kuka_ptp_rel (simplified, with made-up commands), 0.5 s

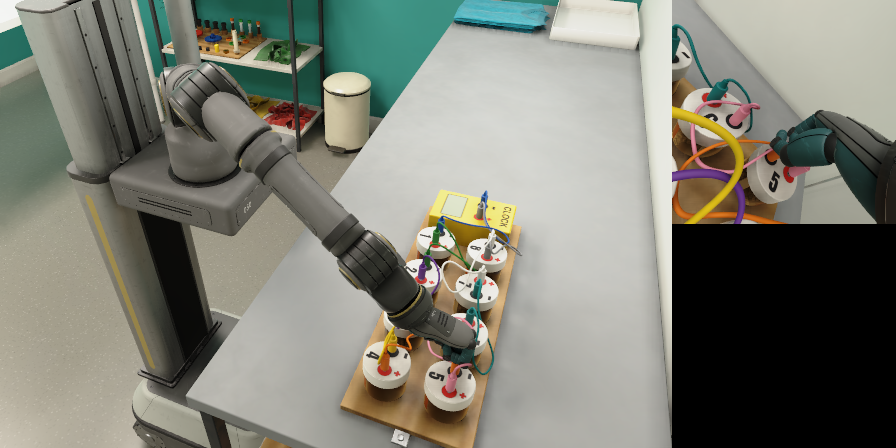R joints 50 63 33 68 -2 18 -42, 632 -248 90, 14 0 -99, 99 0 14, 0, tips 29 55 86, 17 35 53, 4 34 54. Torso joints 581. Base. Camera 659 -735 730, -30 71 -63, 92 38 -1

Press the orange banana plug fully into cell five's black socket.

PTP_REL {A1 0.90, A2 4.75, A3 0.89, A4 -6.66, A5 -0.34, A6 3.16, A7 -3.07}
